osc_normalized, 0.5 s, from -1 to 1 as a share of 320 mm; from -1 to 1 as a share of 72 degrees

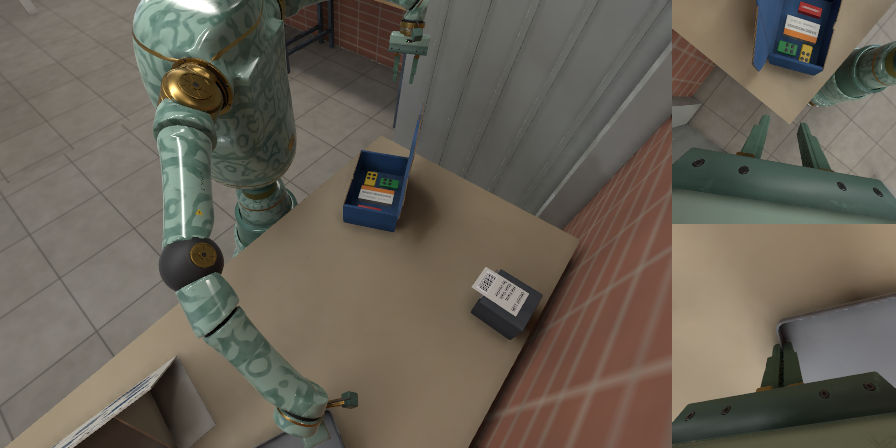R 348 -667 19, 0 1 -100, 58 -82 -1, 3. L 450 251 270, -2 -26 -96, -100 6 1, 39. Base. Camera 428 -728 836, -12 57 -81, 98 18 -2

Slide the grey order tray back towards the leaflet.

[-0.037, -0.078, -0.001, 0.000, 0.002, -0.002, 0.42, 0.000, 0.000, 0.000, 0.000, 0.000, 0.000, 0.28, 0.000, 0.000, 0.000]
